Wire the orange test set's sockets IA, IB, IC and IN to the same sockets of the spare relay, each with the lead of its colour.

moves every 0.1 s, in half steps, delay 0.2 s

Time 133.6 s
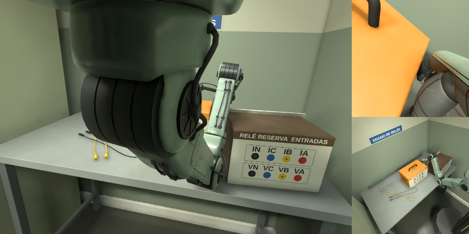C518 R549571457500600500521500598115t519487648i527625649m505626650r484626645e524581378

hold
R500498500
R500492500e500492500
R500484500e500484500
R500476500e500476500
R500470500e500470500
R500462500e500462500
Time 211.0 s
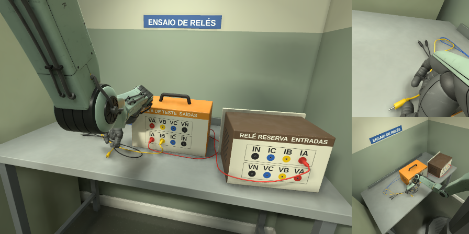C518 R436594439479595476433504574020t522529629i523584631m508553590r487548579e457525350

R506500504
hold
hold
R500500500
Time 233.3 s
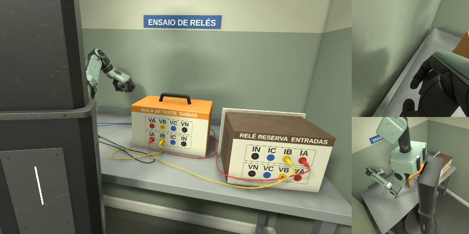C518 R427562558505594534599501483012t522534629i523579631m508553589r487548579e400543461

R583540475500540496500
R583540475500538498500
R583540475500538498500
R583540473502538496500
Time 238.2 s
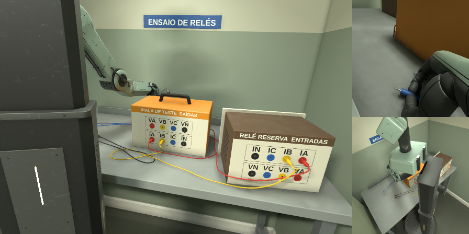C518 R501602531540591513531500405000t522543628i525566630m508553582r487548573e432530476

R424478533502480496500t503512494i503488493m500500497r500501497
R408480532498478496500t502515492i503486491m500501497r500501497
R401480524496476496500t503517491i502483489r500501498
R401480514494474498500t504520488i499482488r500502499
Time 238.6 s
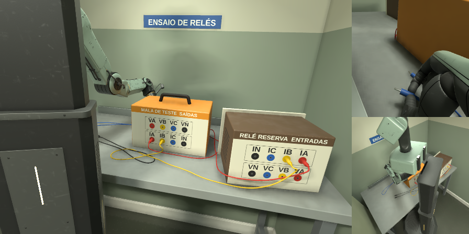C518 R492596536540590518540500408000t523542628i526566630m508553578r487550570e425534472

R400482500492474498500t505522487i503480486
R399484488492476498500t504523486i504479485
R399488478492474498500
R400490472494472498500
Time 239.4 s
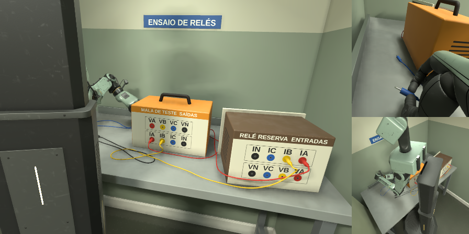C518 R447589534535591525572491432000t522543628i525566630m508554575r487552568e405547452

R404496462498464498500
R404496462498462498500
R412496463500466498500
R424498469500470498500
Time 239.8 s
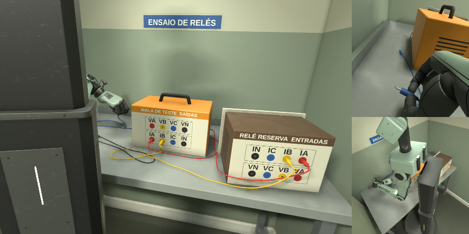C518 R425587526530590532587488453000t522543628i525566630m508554575r487552568e400551436

R440498476500476500500
R457498483498482500500
R475500491498488500500
R492502496t504521488i504481487
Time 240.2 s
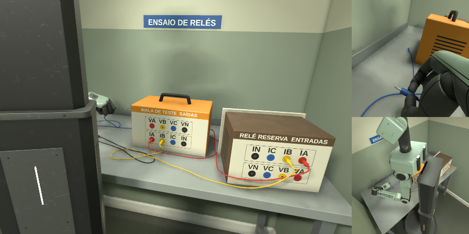C518 R407586519523590538596486476000t522543628i525566630m508554575r487552568e401553424

Rt503517491i503484490m500501499r500500498
Rt503513493i502488492m500501498r499501497
Rt503510495i502491495r500501498
Rm501500500r500500501 B497500499
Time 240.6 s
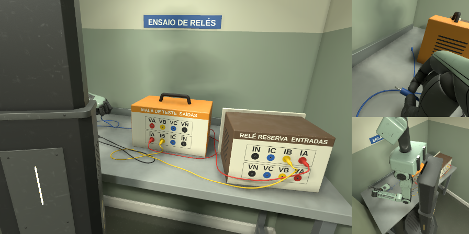C518 R404586518522590538597485479000t522543628i525566630m508554575r487552567e402553423

Rt502510495 B489500496
R500498498 B479500491
B469500487
B460501483
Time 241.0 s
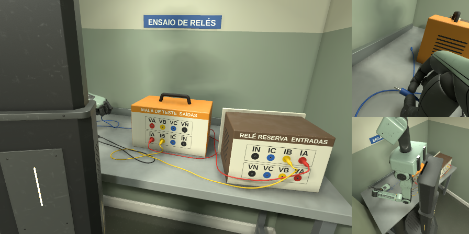C518 R405586517522590538597486479000t523542628i526566631m509555574r486552566e402553422

Rm499500501 B453501480
B448501479
R500500500 B444501478
B442501477
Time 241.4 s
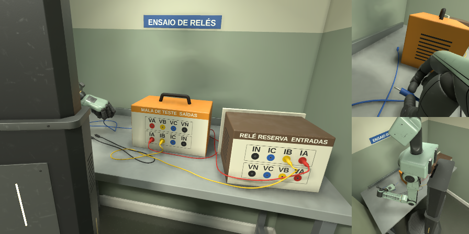C518 R415586500524590537596486474000t523542628i526566631m509555574r486552567e406553406

B443501477
B445501477
B449501479
B455501482
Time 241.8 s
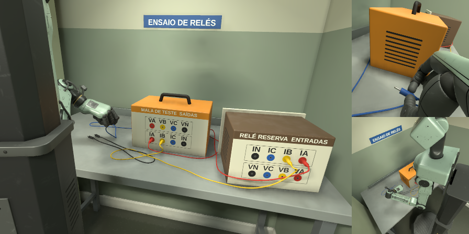C518 R426586475526590535594486468000t523542628i526566631m508555575r486552567e411553381

B463501485
R498500502500500500500 B471501489
B481500493
R500502504 B491500498
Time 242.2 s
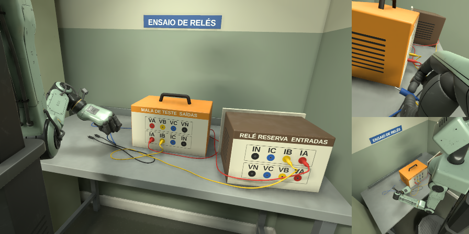C518 R434586453528590534591486462000t523542628i526566631m508555575r486552567e414553361

hold
hold
hold
hold
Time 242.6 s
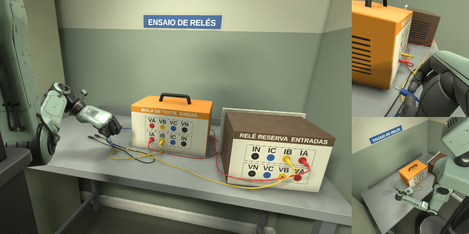C518 R436586448528590534591486461000t523542628i526566631m508555575r486552567e415553356

hold
hold
hold
hold
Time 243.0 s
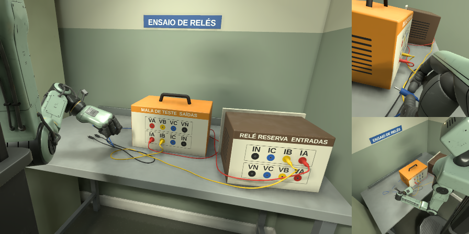C518 R436586448528590534591486461000t523542628i526566631m508555575r486552567e415553356

R521502487492500508500
R546502471487502519500
R564496468487502525500
R572492470488502527500
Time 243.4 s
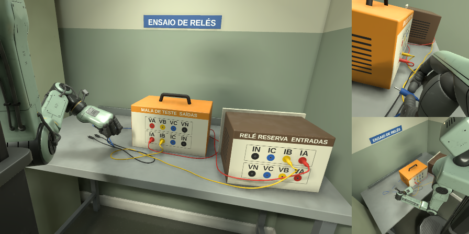C518 R438586447526591531591487461000t523542628i526566631m508555575r486552567e415553355

R576490471490502527500t502512494i501490494
R575484477495502524500t503514492i502488492
R575480481501500522500t503517491i503485491
R575480481505498522500t504519489i504483489
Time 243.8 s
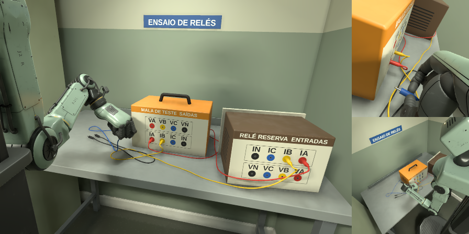C518 R452585440507597523592503461000t523542628i525566631m508555575r486552567e417553352

R575484479509498519500t503521487i503481487
R575486481511498519500t504524486i505479486
R573492482511498519500
R573500482511496517500t504523486
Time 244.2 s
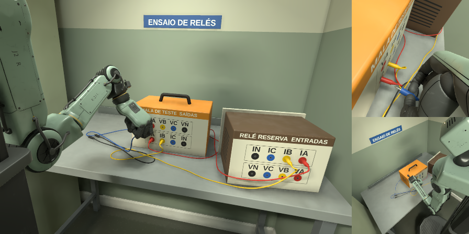C518 R468581436489596527590521462000t523543628i525566630m508555575r486552567e419553353

R571506482511496517500i505479485
R571516482513496519500
R573528480513496519500
R571538480513494519500
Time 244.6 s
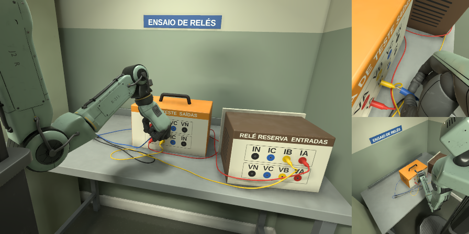C518 R485581432471589535586540469000t524543628i525566631m508555575r486552567e424553356

R567542484515494521500
R557546489515496519500
R522534507509498511500
R486518529
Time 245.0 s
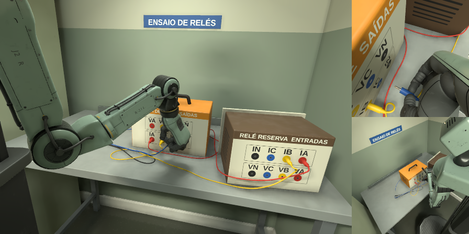C518 R498588428457580542580555477000t524543628i525566631m508555575r486552567e431552358

R470508538t503522486i504480486
R476504534t503518489i504483489m500500499r500500499
R487502519t502514492i503487492m500500498r500501498
Rt502510495i502491495
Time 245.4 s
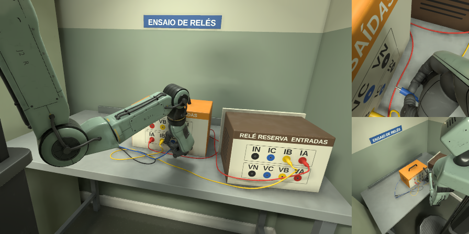C518 R498593433452575545577561480000t524543628i525566631m508555575r486552567e433552359

Ri502491495m501500500r499500500
R500500500m500500501r500499501
hold
hold
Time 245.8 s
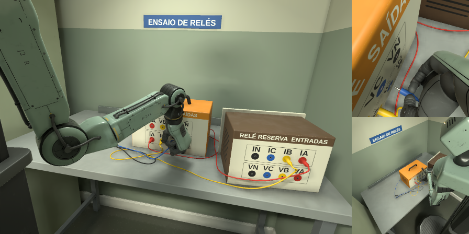C518 R497593435453576545577560480000t523543628i525566631m508555573r486553566e433552360

hold
hold
hold
hold
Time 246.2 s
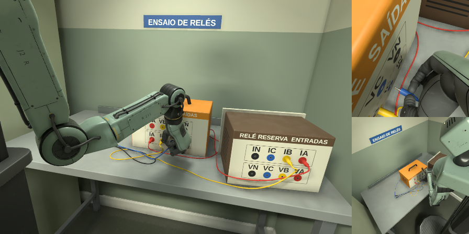C518 R497593435453576545577560480000t523543628i525566631m508555574r486552567e433552360

hold
R499500490498490500500
R501500482496480500500
R501500486496486500500
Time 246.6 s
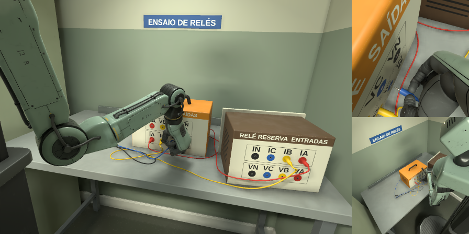C518 R497593435452576544578560481000t523543628i525566631m508555574r486552567e433552360

hold
hold
hold
hold
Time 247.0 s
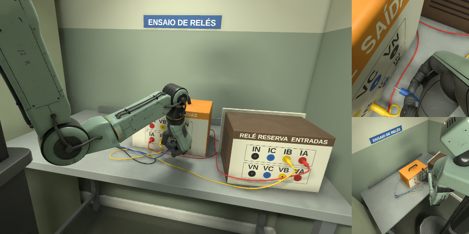C518 R497593432449577539579560486000t523542628i525566631m508555574r486552567e434551360

hold
R505498512496498502500
R507498522490498503500
R507498522t502512493i502490494m500500501r500500501
R503500516t501511494i501491495
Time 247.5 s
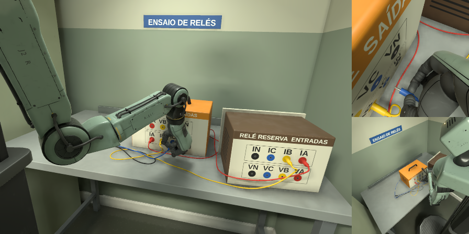C518 R497593433448577537578560486000t523542628i525566631m508555574r486552567e435551361

R501500510
R500498508
R502498508
R502500506
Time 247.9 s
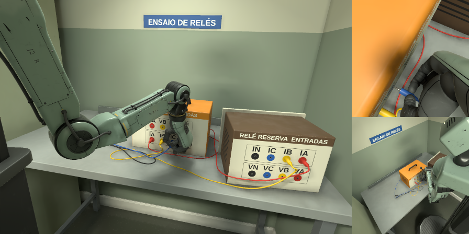C518 R498593437447578535578560484000t523543628i525566631m508555575r486552567e438550365

hold
R500500502
Rt503513493i503488493
Rt502510494i502491495
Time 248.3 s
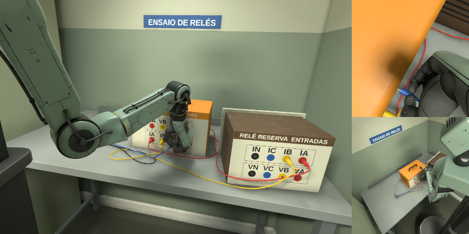C518 R498593438447578535578560484000t523543628i525566631m508555575r486552567e438550365

Rt503514492i502487492
R500500508t502516490i500483489
R503500512t503516491i502485490
R503500516
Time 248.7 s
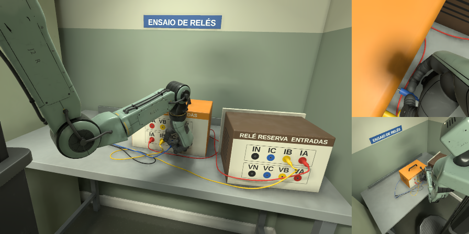C518 R498593438447578535578560484000t523543628i526566631m508555575r486552567e439550366

R503500518t503519489i503482489
R505500520t504521487i504480487
R505500520t505523485i505478485
hold
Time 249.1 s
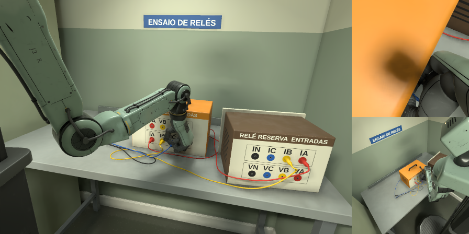C518 R499593440447578535578560484000t522543628i525566631m508555575r486552567e440549367

Rt504522486i505478483
hold
hold
R502500504t502512494i503488493
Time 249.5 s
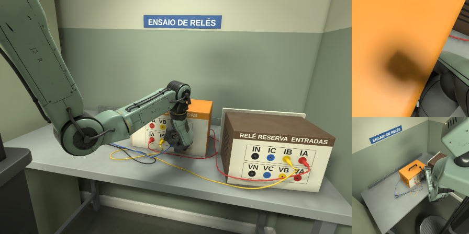C518 R499593441447578535578560484000t522543628i525566631m508555575r486552567e440549367

R500498496t501500500i500499500
R503492490t499499500i499500500
R509484485i497501500
R510478473t499499499i499501499
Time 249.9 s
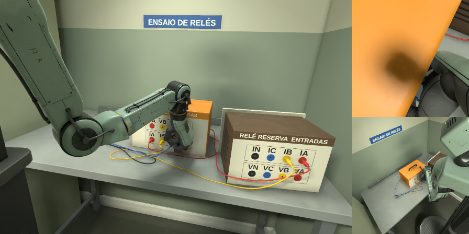C518 R499593440448578535578560484000t523543628i527567632m508555575r486552567e440549367

R512474463t500498500i499503500m500499502r500499502
R507476453t501494500i499507499m500498507r500498506
R501482446i499508500m500498509r500497508
R497488452t500497501m500498509r500498508
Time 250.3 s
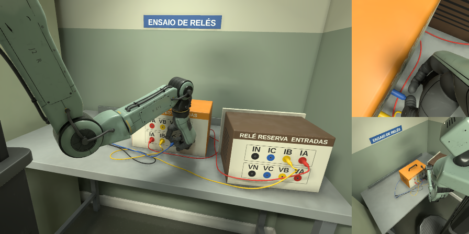C518 R501589435448578535578560484001t522541628i525568631m508554576r486552568e440549365

R498492464m500500507r500499506
R497498480r500500504
hold
R500500502m500500502
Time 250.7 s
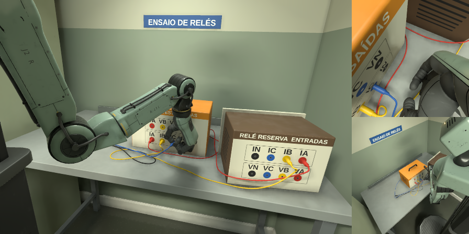C518 R501586425448578535578560484008t522537629i524576631m508552586r486548577e437551361

hold
R496498502500498498500t500501500i500498500m500500501
R480484505500492494500t500502499i500497499
R459470513499482488500t501508496i501492496m500500497r500500498
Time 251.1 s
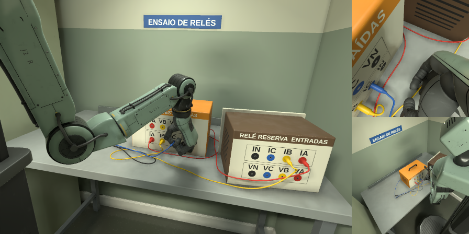C518 R501586424447578535578560484008t522537629i524576631m508552589r486549579e437551361

R435456518501474482500t500502500i500499500m500501500r500500501
R417446523501468478500t501504498i501495498m500500499r500500499
R411442523501464476500t500496502i499503502m500500502r500500501
R411444523503462478500t500498501
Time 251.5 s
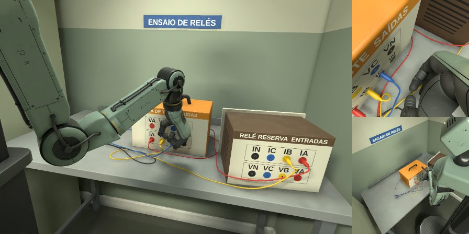C518 R493580426451582529585553494001t522542627i524571629m508552588r486549578e432552359

R409444521503462478500r500500501
R409446521503464480500
R407446524505462480500
R405448526505460480500
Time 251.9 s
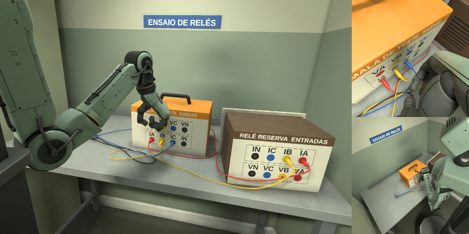C518 R473567431462591517592535519004t522539628i524573631m508552590r486549579e423553355

R406452530505458480500
R408458536505454480500
R413468549505452480500
R420480563505450482500
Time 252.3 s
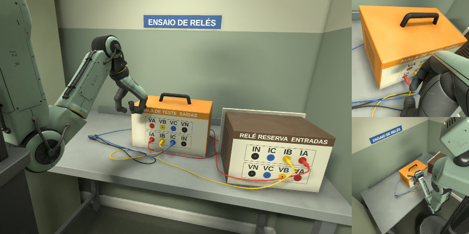C518 R454556436474596510587519546004t522539629i524573631m508552590r486549580e420553353

R437498578503452482500
R455514591501454482500
R474530598499458482500
R490542599497464484500
